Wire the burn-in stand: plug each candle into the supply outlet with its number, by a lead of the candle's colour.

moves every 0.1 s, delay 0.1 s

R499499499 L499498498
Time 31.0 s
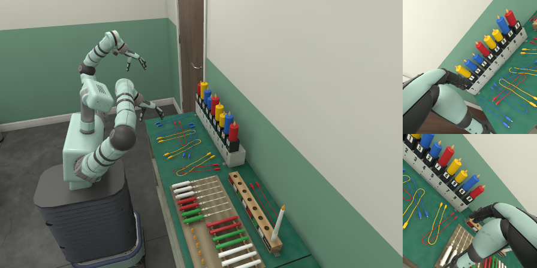C536 R441668511500600500596500526081t513490603i520589604m505590605e431637431 L406645607500600500403500474080t513510603i518411604m503410605e329649614

hold
Ri501500500
R499498498m501500500 L499499499
Ri502500500m502500500
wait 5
R499499499
R498501500501499502500
R495504503503498505500
R492506506505497509500e506506498
R488508508507496513500e507508497
R484509510509496517500e510511496
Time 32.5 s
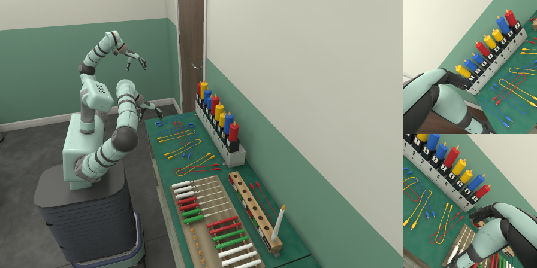C536 R438670513492600504595507529081t513490603i520589604m505590605e433639431 L406645607500600500403500474080t513510603i518411604m503410605e329649614

R480509512512496521500e512515496
R475506514514496525500e514517494
R471501515516497530500e515520494
R469493515519499536500e515523491
R469485514520502541500e515526490
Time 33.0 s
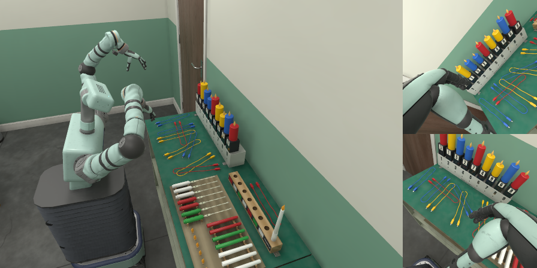C536 R425674521451584524583537541081t513490603i520589604m505590605e439646429 L406645607500600500403500474080t513510603i518411604m503410605e329649614

R472473513521505546500e515528489
R480461511521508551500e514529489
R493450507520511556500e513532486
R509444503519514560500e511533486
R529444498517516564500e509535484
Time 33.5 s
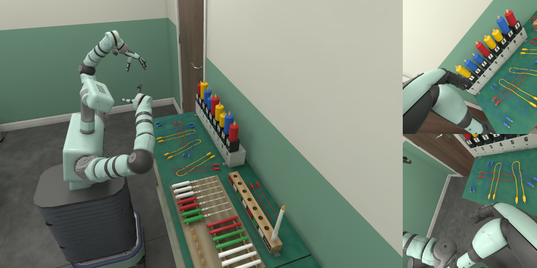C536 R412655529414504552537574556081t513490603i520589604m505590605e446660423 L406645607500600500403500474080t513510603i518411604m503410605e329649614

R550449493514517568500e507535484
R569460487511518571500e504534482
R583478481509519572500e502535483
R590501476507519572500
R591523472505519572500
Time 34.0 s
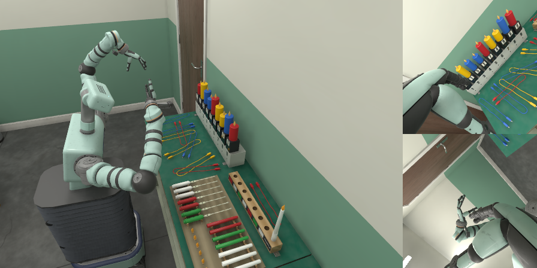C536 R445629525495420560466558574081t513490603i520589604m505590605e448677414 L406645607500600500403500474080t513510603i518411604m503410605e329649614

R584545469502518571500e494529481
R571563466500517569500e493528483
R555576464498517566500e491526482
R536582463497516562500e490523484
R517583463495515558500e489520485
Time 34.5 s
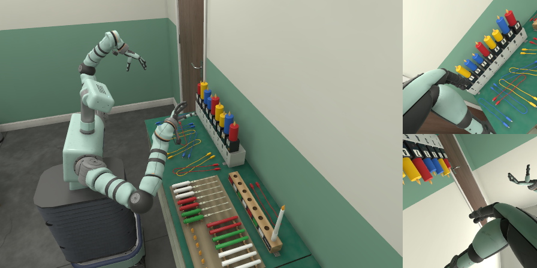C536 R490658507590483541458496590081t513490603i520589604m505590605e444692403 L406645606500600500403500474080t513510603i518411604m503410605e329649614

R501579464493513554500e489516486
R488572466492512549500e489513487
R479563468491510544500e490511489
R474552470491508539500e490509490
R472542472491506533500e491508492
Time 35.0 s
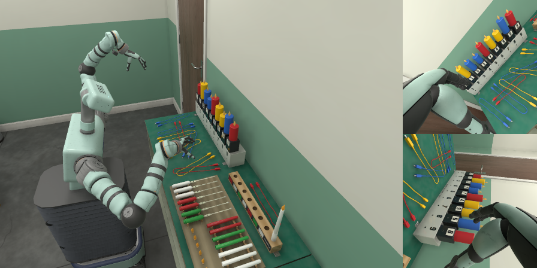C536 R489702488569570517493483598081t513490603i520589604m505590605e437701395 L406645606500600500403500474080t513510603i518411604m503410605e329649614

R472532476492505528500e493507494
R474524480493504524500e494505494
R478518483494502519500e495504496
R483512487495501513500e497503498
R488506492497501508500e499502500
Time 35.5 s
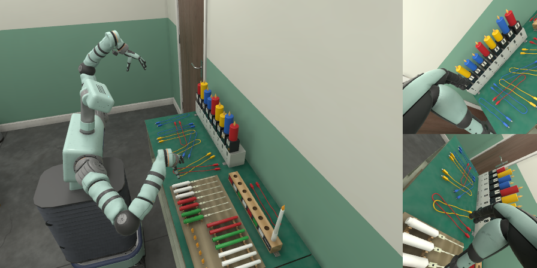C536 R474721475528596502507496600081t513490603i520589604m505590605e432704390 L406645606500600500403500474080t513510603i518411604m503410605e329649614

R494502496498501504500
hold
hold
hold
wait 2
R498497499
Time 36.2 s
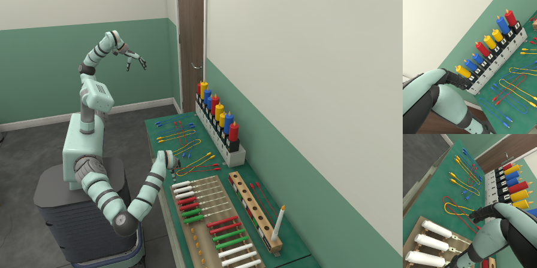C536 R471723473520598498508500600081t513490603i520589604m505590605e432704390 L406645606500600500403500474080t513510603i518411604m503410605e329649614

hold
hold
hold
R499501500t500504501i500492501m500495500 L499504499501503500500
R499504500t500510501i500487501m500489500 L499512499501506500500
R499506500t500511501i500486501m500488500 L499522499501510500500
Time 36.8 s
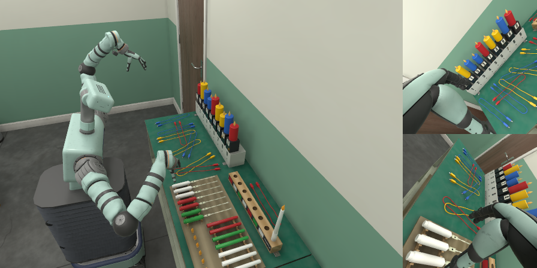C536 R471723473520598498508500600081t513490604i520587605m505589605e431704390 L406646606500600501403500476080t513510603i518411604m503410605e329650615

R499508501t500513500i500489500m500488500 L500530498502514500500
R499507501t500511500i500489500m500488500 L500535497503516501500
R499505500t500511500i500489500m500488500 L501537496503517501500e543557536
Rt500513500i500489500m500488500 L502537496503517500500e544559528
R499500499500500501500t500511500i500489500m500488500 L501538498503517500500e528551516
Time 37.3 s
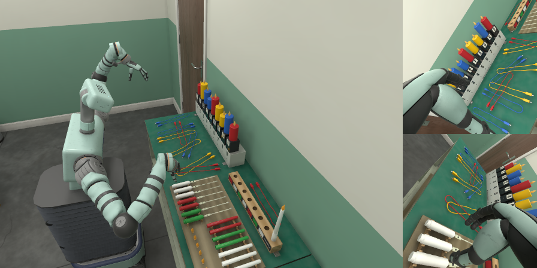C536 R471727473520598498508500600045t513509605i520565606m505568605e431707389 L407665605501600506400501505080t513510603i518411604m503410605e346678634

Rt500510500i500494500m500495500 L499537497503517500500e512543509
Rt500503500i500496500m500495500e501502501 L498537496503517500500e506539505
Rt500503500m500496500 L499537496503517500500e502538503
Rt500503499i500497499m500497499 L501537497503517500500e501537501
Rt501517495i499491497m500492497 L501537497503517499500e499539499
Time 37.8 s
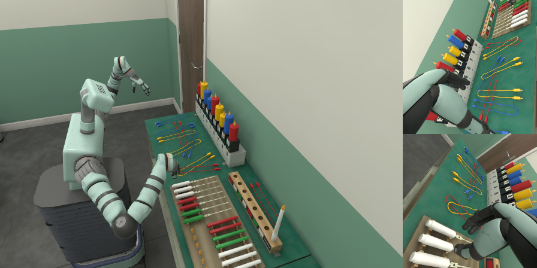C536 R471727473519598498508500600026t513519605i520557606m505558605e431707389 L408684603504599510406501534080t513510603i518411604m503410605e349697636

Rt500502500i500499500m500499500 L501537497503518499500e502538496
Rt501510498i499496499m500495499 L501536497503518499500e501537494
Rt499494502i501505501m500503501 L500537496502517499500e500539492
L500535497502516498500e500538490
Rm500503501 L501532497502515498500e497532490
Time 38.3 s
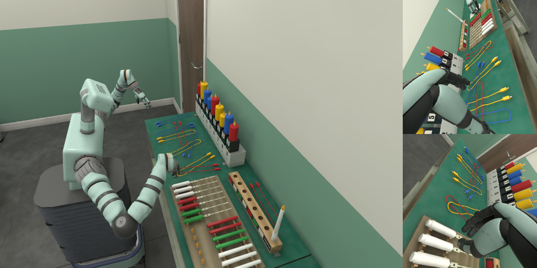C536 R471728473519598498508500600011t513529603i519552604m505553604e431707389 L409706602511599513422500563080t513510603i518411604m503410605e349719634

L500524498502512499500
L499515498501507500500
L499506499500503500500
hold
hold
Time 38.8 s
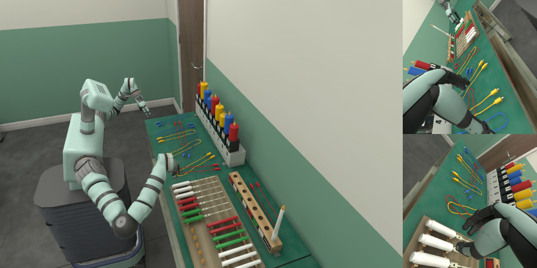C536 R471728473519598498508500600021t512523604i520556605m505556605e431707389 L410718601515598513435500576080t513510603i518411604m503410605e348730630

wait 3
L498497499
hold
hold
L499499500
hold
R499495499e499492499 L498495500e488486504
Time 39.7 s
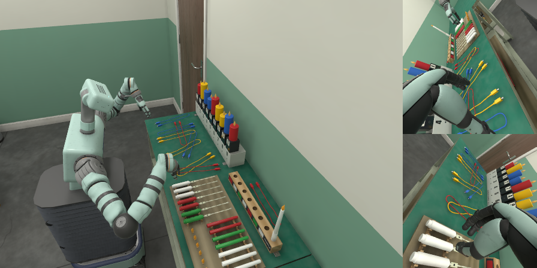C536 R471728473519598498508500600021t512523604i520556605m505556605e431707389 L410717601515598513435500576080t513510603i518411604m503410605e348730630

R498486499501500499500e495475497 L497487499e464456509
R497477499e493464497 L497478499501500499500e455434508
R497474499e494463500 L497475499e462431503
R499479499e496469502 L499478500e472439500
R501487500e498478502 L501485501e481452499
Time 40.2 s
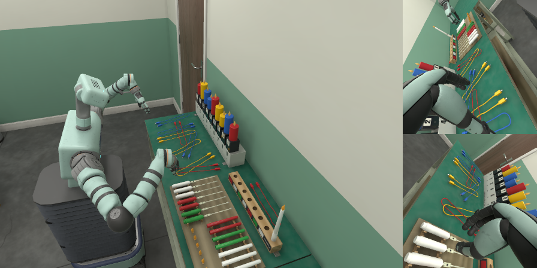C536 R470719473520598499508499600021t512523604i520556605m505556605e428693388 L409709601516598514435500576080t513510603i518411604m503410605e331705633

R502496500e500488502 L502495500e489470498
R502500500e500497500 L502500500e496487499
R500499500500500500500
hold
hold
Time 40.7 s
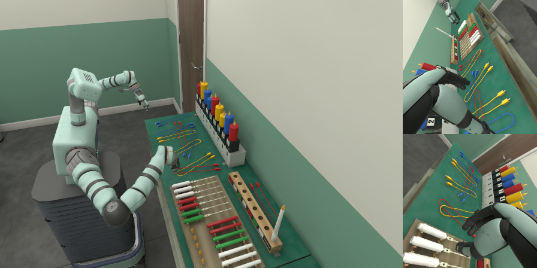C536 R471717473520598499508499600021t512523604i520556605m505556605e427686388 L410706601515598513435500576080t513510603i518411604m503410605e325690633

hold
R499498499 B500503500
B502508500
B503515501
B505522501
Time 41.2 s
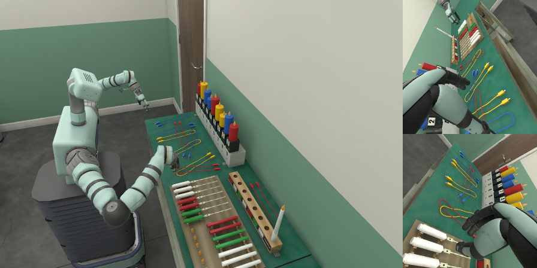C536 R471716475520598499508499600021t512523604i520556605m505556605e427686392 L410706603516598514435500576080t513510603i518411604m503410605e325691636

L498500504499500500500 B506529501
B508535502
B509541502
B510546502
L499499501 B511551502
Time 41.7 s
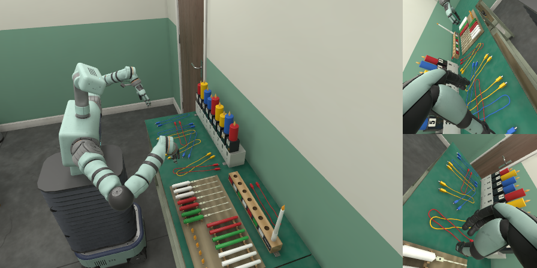C536 R470716492520598499508499600021t512523604i520556605m505556605e427686408 L408706620515598513435500576080t513510603i518411604m503410605e324691652

B512555503
B512560503
B513563503
B514565503
B514567503
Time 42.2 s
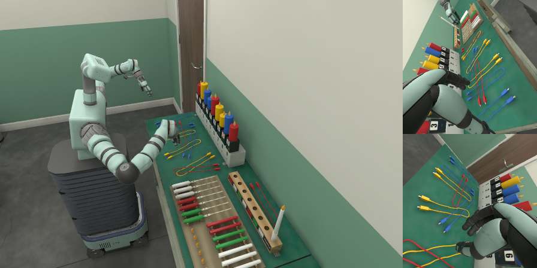C536 R468716526520598499507499600021t512523604i520556605m505556605e426686440 L405706653515598513434500575080t513510603i518411604m503410605e320691683

B514569503
B515570503
B515570503
B515569503
B514567503
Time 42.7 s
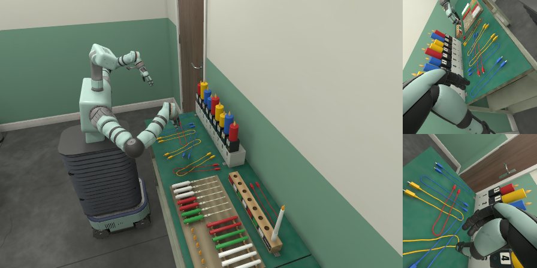C536 R465716566520598499506500600021t512523604i520556605m505556605e424686480 L401706693515598513433500574080t513510603i518411604m503410605e315691722

B514565503
B513563503
B513559503
B512555502
B511551502
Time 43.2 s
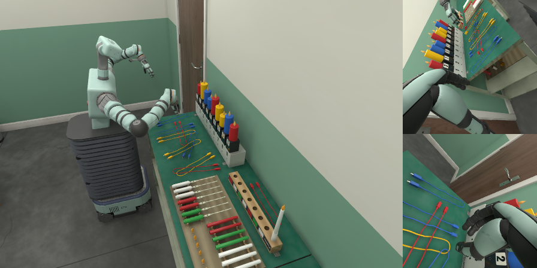C536 R462716604520598499504500600021t512523604i520556605m505556605e422686517 L396706730515598513432500574080t513510603i518411604m503410605e311691758

B510546502
B508540502
B507534502
B506528501
B505522501
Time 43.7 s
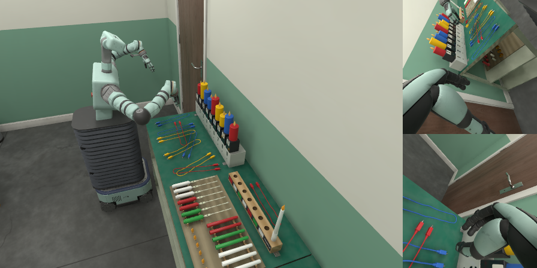C536 R460716630520598499504500600021t512523604i520556605m505556605e420686542 L393706755515598513432500573080t513510603i518411604m503410605e307691782

B503516501
B502508500
hold
hold
hold
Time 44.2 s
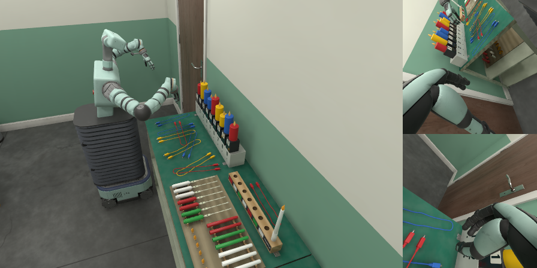C536 R459716638520598500504500600021t512523604i520556605m505556605e420686550 L392706763515598513432500573080t513510603i518411604m503410605e307691790

hold
hold
hold
hold
hold
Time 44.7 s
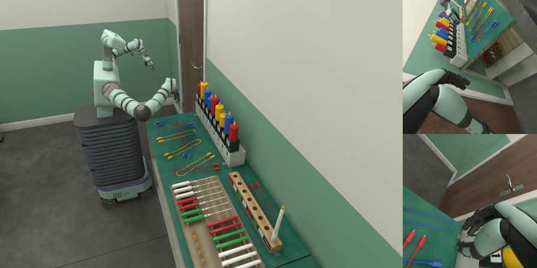C536 R459716637520598500504500600021t512523604i520556605m505556605e420686550 L392706762515598514432500573080t513510603i518411604m503410605e307691789

R499500496500503500500
R498501493500506500500
R497503488501510500500
R497504484501514499500
R497505482501517499500
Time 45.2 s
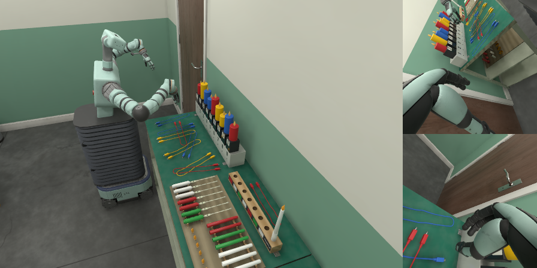C536 R459718634520598498513499599021t512523604i520556605m505556605e417684547 L392706762515598514432500573080t513510603i518411604m503410605e307691789

R497506481501518500500
R498506481501517500500
R498506481500517499500
R497506481500518499500
R497505481501518500500
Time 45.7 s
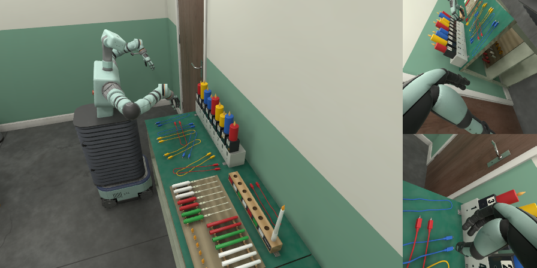C536 R458721624519598493544497590021t512523604i520556605m505556605e407676541 L392706762515598514432500573080t513510603i518411604m503410605e307691789

R497505480501517500500
R497506481500517499500
R497506481500517499500
R497506481500518499500
R497506481500518499500
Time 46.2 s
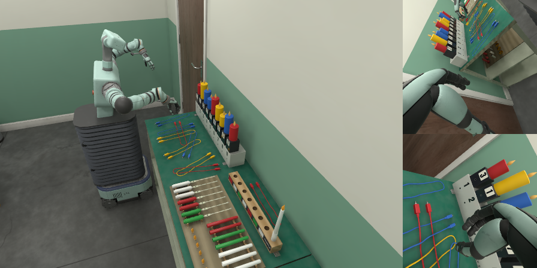C536 R457725613517598488571496570021t512523604i520556605m505556605e399665539 L392706762515598514432500573080t513510603i518411604m503410605e307691789

R497505481500517499500
R497505481501517499500
R497506480500518499500
R497506480500518500500
R498506481500518500500
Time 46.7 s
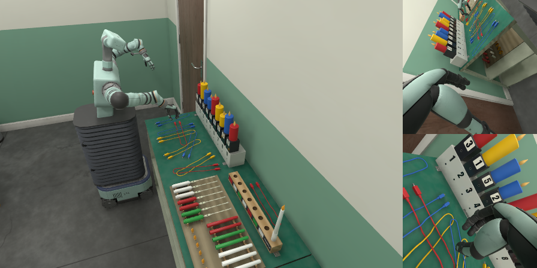C536 R456729603514598484590494543021t512523604i520556605m505556605e395659539 L392706762515598514432500573080t513510603i518411604m503410605e307691789

R498506481500518499500
R497506481500517499500
R497506480499517499500
R497505481499518499500
R497506481500518499500
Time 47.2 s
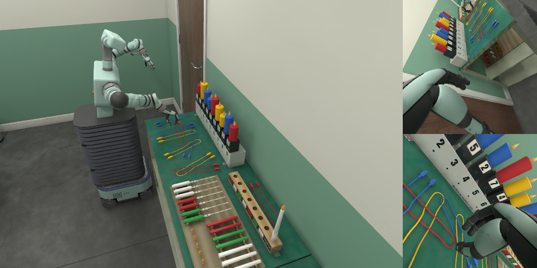C536 R454734591509597479599493507021t512523604i520556605m505556605e395660539 L392706762515598514432500573080t513510603i518411604m503410605e307691789

R497506480500518499500
R498506480499517499500
R498506481499517499500
R497506481499518499500
R497506481499518500500
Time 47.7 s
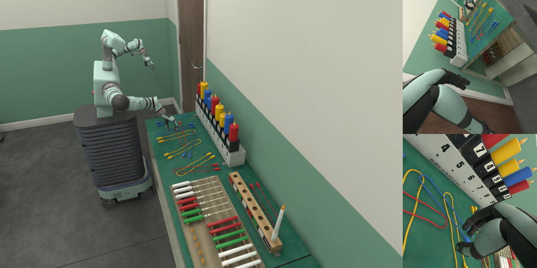C536 R453737582504597477597491477021t512523604i520556605m505556605e396663538 L392706762515598514432500573080t513510603i518411604m503410605e307691789

R497506481499517500500
R497505480499517499500
R498505480499518499500
R498506481499518499500
R498506481499517499500
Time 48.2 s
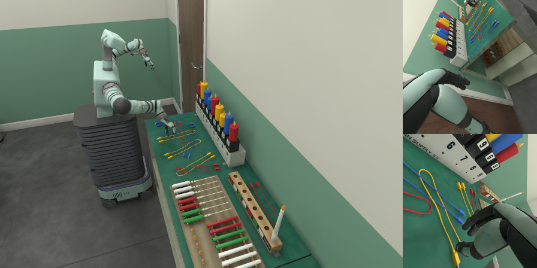C536 R452741572497597476584490446021t512523604i520556605m505556605e398668537 L392706762515598514432500573080t513510603i518411604m503410605e307691789

R497506480499517500500
R497506480499517500500
R498506481499517499500
R497509483499515499500
R497511486499511500500
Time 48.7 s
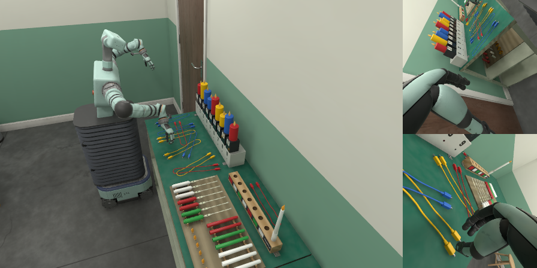C536 R451745561490597477561488422021t512523604i520556605m505556605e399672537 L392706762515598514432500573080t513510603i518411604m503410605e307691789

R497511490500506500500
R498509494500503500500
hold
R499500500
hold
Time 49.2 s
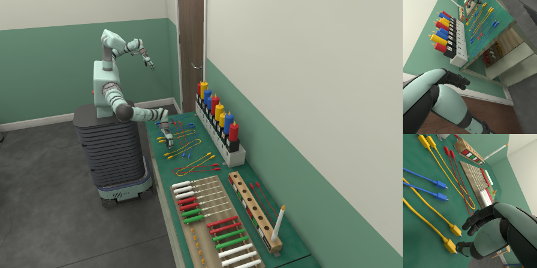C536 R450751556487597478552488415021t512523604i520556605m505556605e400676537 L392706762515598514432500573080t513510603i518411604m503410605e307691789

hold
R498506497
R496514495501500500500
R495521493502499501500
R495524492502499502500
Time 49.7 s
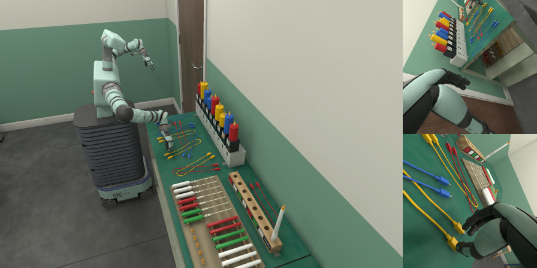C536 R449756555487597479552489415021t512523604i520556605m505556605e399678536 L392706762515598514432500573080t513510603i518411604m503410605e307691789

R496519494
R497510497
R498503499
Rt501499500
R499502498t500504500i500496500m500495500
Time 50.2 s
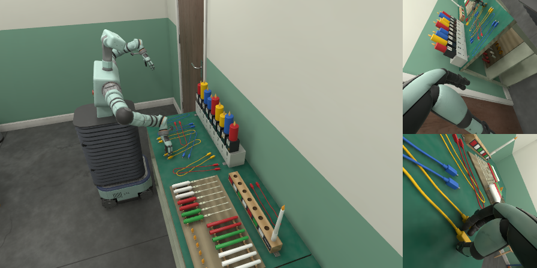C536 R448762554485597480553491416020t512524604i520556605m505556605e399682536 L392706762515598514432500573080t513510603i518411604m503410605e307691789

hold
Ri500496500m500495500
Rt501504500i500496500m500496500
Rt501504500i500496500
Rt501500500i499500500m500499500
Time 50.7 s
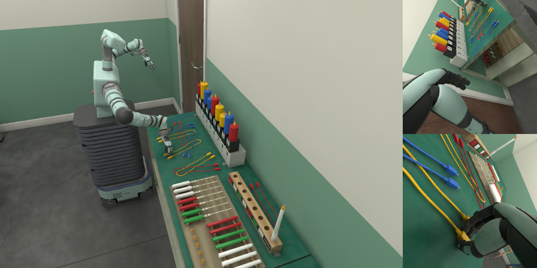C536 R448762553485597480553491416011t512527604i520550605m505550605e399681536 L392706762515598514432500573080t513510603i518411604m503410605e307691789

Rt502508498i499497499m500496498
Rt503517494i498493497m499492496
Rt504523490i498490496m499490494
Rt503521491
R500499499t503521491i499490496m500489495
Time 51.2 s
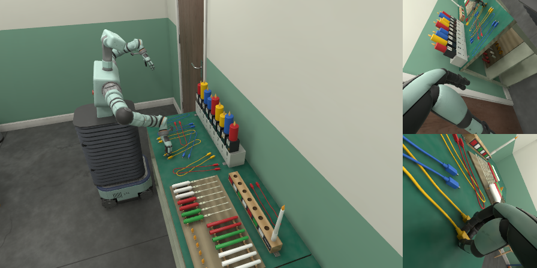C536 R448762553485597480553491416007t512530603i519549604m505549604e399682536 L392706762515598514432500573080t513510603i518411604m503410605e307691789

R500495499
R500487500t503517493i499492497m500491496
R500477501500498500500t502514495i499494498m499492497
R501473504500494500500
R504476508500490500500
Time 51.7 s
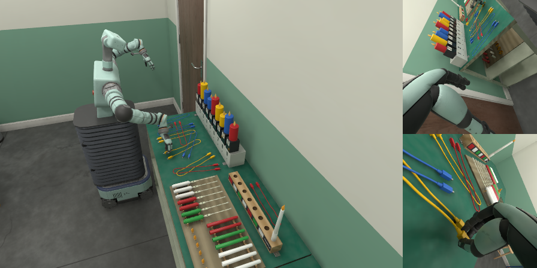C536 R448756553485597480555491417007t512530603i520549605m506549605e398677536 L392706762515598514432500573080t513510603i518411604m503410605e307691789

R507483511500486500500
R508490512500483500500
R508495512501482500500
R509497513501482501500
R508498513501482501500
